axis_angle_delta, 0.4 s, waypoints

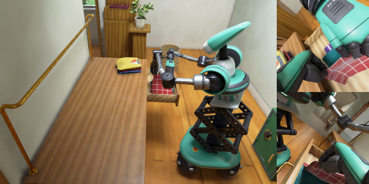R 477 -23 830, -16 30 -94, -46 82 34, 0, tips 14 39 125, 21 53 126, 5 52 127, -13 47 122, -28 49 110. L 599 39 832, -10 33 -94, -45 82 34, 0, tips 16 -37 125, 21 -51 126, 4 -51 126, -12 -47 122, -27 -49 109. Base. Camera -96 1396 1737, 44 -68 -59, -83 -55 2

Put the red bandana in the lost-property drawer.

right position: 3.8 -7.0 -7.5; rotation: -0.91 -0.41 -0.04 2.1; thumb: 0.4 3.3 -1.6; index: -0.1 -1.7 -0.8; middle: 0.0 -1.2 -0.6; ring: 0.0 0.0 0.0; little: 0.0 0.0 0.0
left position: 3.9 -6.9 -7.5; rotation: -0.89 -0.45 0.04 2.5; thumb: 0.3 -3.2 -1.5; index: -0.2 1.8 -0.8; middle: 0.1 0.9 -0.5; ring: 0.0 -0.1 0.0; little: -0.1 0.0 0.0
base: 0.0 0.0 0.0
